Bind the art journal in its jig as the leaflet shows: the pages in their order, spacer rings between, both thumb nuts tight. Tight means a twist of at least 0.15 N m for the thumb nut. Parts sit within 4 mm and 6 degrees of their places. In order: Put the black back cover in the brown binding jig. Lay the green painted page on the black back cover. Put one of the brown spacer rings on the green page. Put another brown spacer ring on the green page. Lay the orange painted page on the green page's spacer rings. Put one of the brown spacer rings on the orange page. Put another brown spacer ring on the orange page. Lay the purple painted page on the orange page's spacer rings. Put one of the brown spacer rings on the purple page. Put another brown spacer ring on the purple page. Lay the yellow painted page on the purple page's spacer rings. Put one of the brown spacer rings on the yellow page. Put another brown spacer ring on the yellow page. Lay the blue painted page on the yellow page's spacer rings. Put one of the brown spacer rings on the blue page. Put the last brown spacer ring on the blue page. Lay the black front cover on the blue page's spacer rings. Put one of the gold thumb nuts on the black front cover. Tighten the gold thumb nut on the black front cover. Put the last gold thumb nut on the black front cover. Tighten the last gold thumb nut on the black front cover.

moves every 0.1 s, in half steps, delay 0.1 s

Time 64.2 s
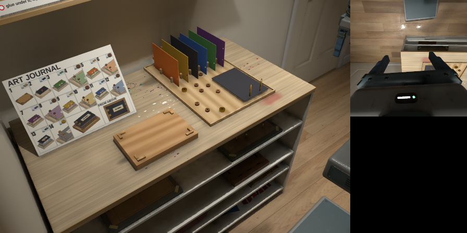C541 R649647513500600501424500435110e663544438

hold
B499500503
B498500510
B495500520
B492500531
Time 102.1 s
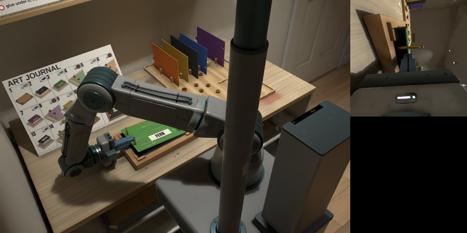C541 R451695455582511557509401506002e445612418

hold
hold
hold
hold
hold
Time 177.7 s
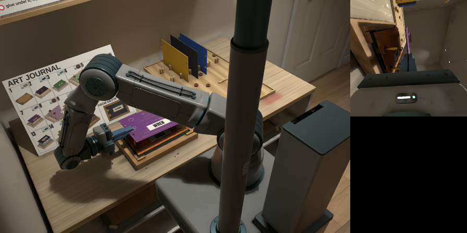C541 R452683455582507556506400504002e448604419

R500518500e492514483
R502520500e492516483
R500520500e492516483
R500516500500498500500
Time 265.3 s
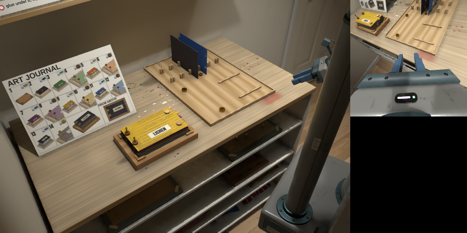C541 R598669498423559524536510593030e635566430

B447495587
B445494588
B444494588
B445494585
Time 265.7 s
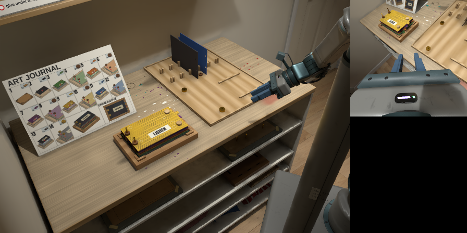C541 R554669473419559505513510599030e607566415

B447494581
B450495576
B453495568
B457496561
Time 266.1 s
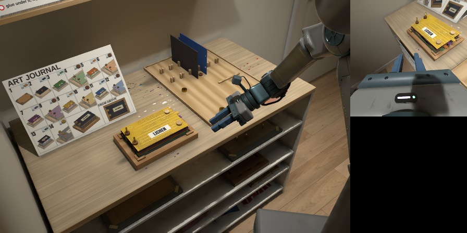C541 R521669440420559488492509599030e582566393

B462496553
R502500502 B468497543
B475497533
B483498522
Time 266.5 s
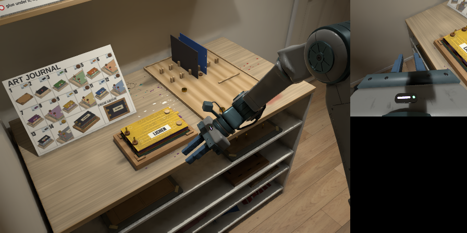C541 R497669404424559472472509596030e568566373

R503500503 B490498513
B497498505
B506498506
B517498513
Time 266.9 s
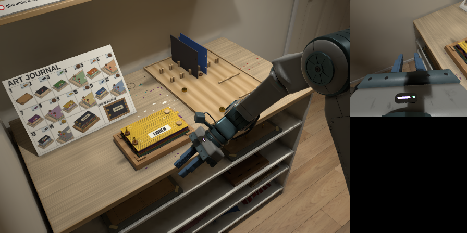C541 R493669395425559469468509594030e566566367

B527499526
B536500539
R498500498 B544501548
B552502551
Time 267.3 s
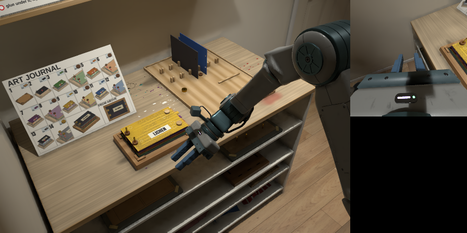C541 R489669402426559467465509593030e562566376

B559503555
B564504558
B568505560
B570505561
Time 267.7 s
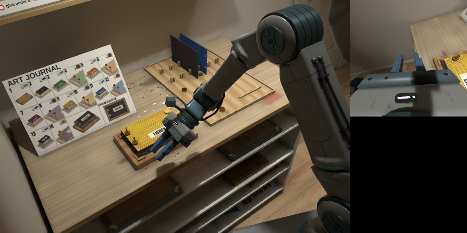C541 R473669412431559457453509588030e549566396

B570506559
R500500498 B569506557
B567505552
B563505546
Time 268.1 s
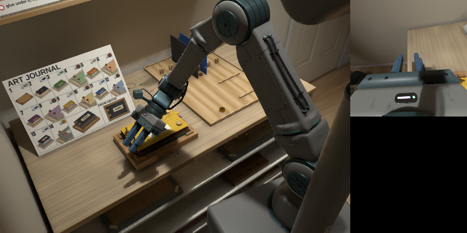C541 R451669419440559446439509579030e529566416

R500500502 B558504542
B551504537
B543503529
B533503521
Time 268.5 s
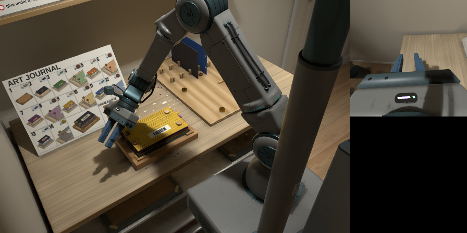C541 R432669424447559438429510570030e510566431

B524502513
R502498502 B514502506
R502500502
hold
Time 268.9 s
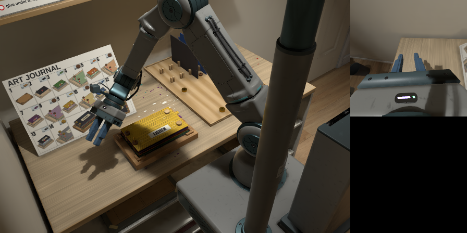C541 R424669427451559436426510566030e501566438

hold
hold
hold
hold
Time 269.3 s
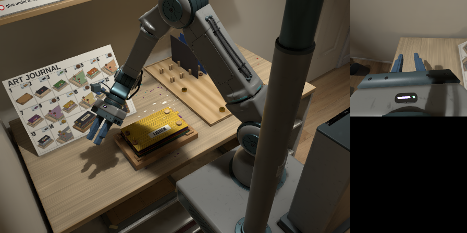C541 R424669427450559436426509566030e501566438

hold
hold
hold
hold
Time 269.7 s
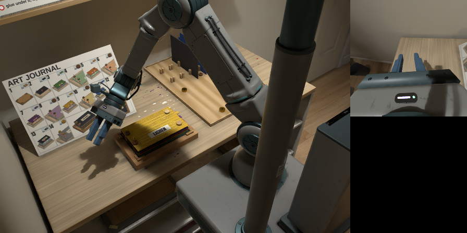C541 R424669427451559436426509566030e501566438

B503500500
B512500499
B524500497
B529500492
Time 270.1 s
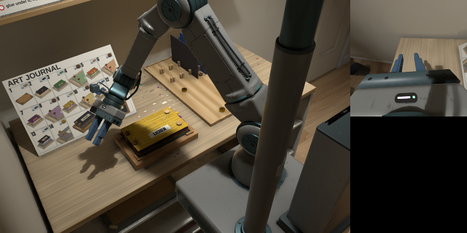C541 R423669427451559436425509565030e500566439

B522499487
hold
hold
hold
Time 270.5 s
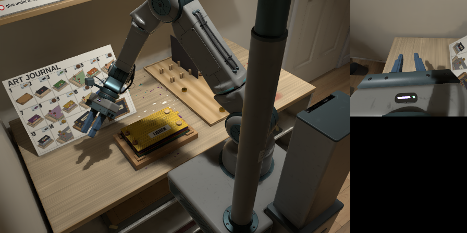C541 R418669437450559436426510567030e495566447

hold
hold
hold
hold
